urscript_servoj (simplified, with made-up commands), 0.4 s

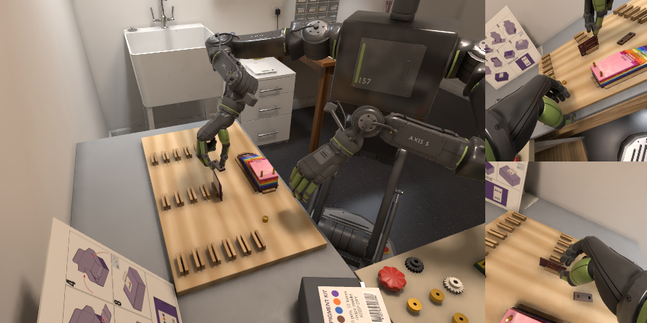R joints 54 75 -62 124 41 -74 100, 468 -332 104, 20 24 -95, 75 -66 -1, 13, tips 15 33 125, 24 61 125, 6 61 125, -10 40 66, -22 39 59. L joints 68 18 -78 107 48 -70 52, 430 -89 88, -9 -11 -99, -80 61 0, 35, tips 15 -22 125, 21 -71 125, 4 -72 126, -12 -73 122, -27 -75 109. Torso joints 388. Base. Camera 1046 66 618, -71 -39 -59, -48 88 0
right: servoj([0.9457, 1.3019, -1.0838, 2.1681, 0.7128, -1.2984, 1.7480])
right: rq_move(220)
right: set_thumb([0.015, 0.033, 0.125])
right: set_index([0.024, 0.061, 0.125])
right: set_middle([0.006, 0.061, 0.125])
right: set_ring([-0.010, 0.040, 0.066])
right: set_little([-0.022, 0.039, 0.059])
left: servoj([1.1812, 0.3067, -1.3562, 1.8595, 0.8380, -1.2275, 0.9124])
left: rq_move(162)
left: set_thumb([0.015, -0.022, 0.125])
left: set_index([0.021, -0.071, 0.125])
left: set_middle([0.004, -0.072, 0.126])
left: set_ring([-0.012, -0.073, 0.122])
left: set_little([-0.027, -0.075, 0.109])
set_torso([0.388])
set_base([0.000, 0.000, 0.0000])

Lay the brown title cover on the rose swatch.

right: servoj([0.9250, 1.2846, -1.0973, 2.1534, 0.6411, -1.2801, 1.7661])
right: rq_move(219)
right: set_thumb([0.015, 0.032, 0.125])
right: set_index([0.024, 0.061, 0.126])
right: set_middle([0.007, 0.061, 0.126])
right: set_little([-0.021, 0.039, 0.058])
left: servoj([1.1812, 0.3069, -1.3562, 1.8606, 0.8375, -1.2280, 0.9132])
left: set_thumb([0.015, -0.021, 0.125])
left: set_index([0.021, -0.072, 0.126])
set_base([0.000, 0.000, 0.0004])
